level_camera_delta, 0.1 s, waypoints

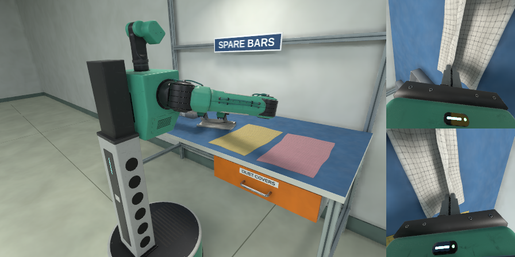R 199 480 1389, 25 83 50, 38 -56 74, 3. L 72 483 1456, 24 83 51, -37 56 -74, 2. Base. Camera 1332, -2 36 93, 100 5 0

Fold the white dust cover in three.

R492521484509500495503 L492520483509501495498 B500500500
